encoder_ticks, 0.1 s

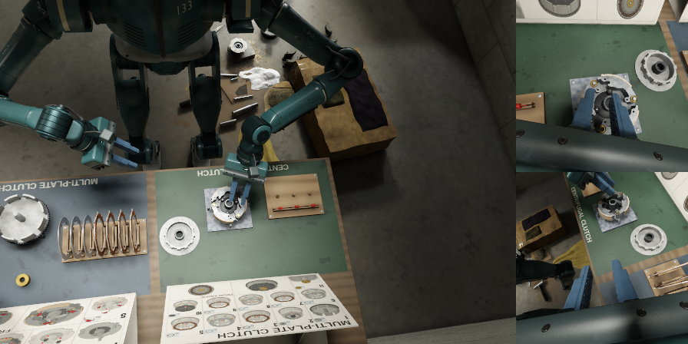R joints 52 45 -40 118 -89 81 -22, 419 -94 1025, 10 66 -75, 99 -14 1, 29. L joints 71 55 -86 117 -135 56 53, 513 169 912, 60 -23 -76, -35 -94 2, 22. Torso joints 390. Base. Camera 870 35 2036, -35 17 -92, 13 98 13
2640,2565,1597,3390,1036,2967,1796,29,2856,2679,1071,3383,508,2687,2650,22,390,0,0,2048

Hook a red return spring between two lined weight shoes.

2640,2565,1597,3389,1036,2968,1796,29,2834,2745,1092,3391,489,2698,2695,22,390,0,0,2048
